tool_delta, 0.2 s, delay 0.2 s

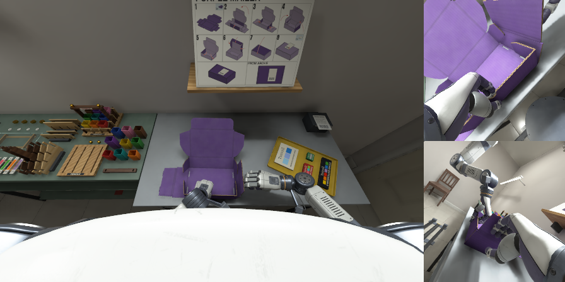R 169 666 178, -63 77 8, -77 -64 9, 33, tips 15 23 124, 21 71 125, 4 70 125, -12 71 122, -28 74 109. L -22 723 148, -4 98 -17, -25 -18 -95, 0, tips 18 -37 124, 22 -49 123, 5 -47 123, -12 -48 122, -27 -50 109. Base. Head 0 57. Camera 1548, 0 84 54, 100 0 0

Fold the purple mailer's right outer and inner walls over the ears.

R497539542513506494501t500500500i500500500m499501500r500500500l500500500 L498497506499499500500t501471486i498511495m500503499r500500500l500500500
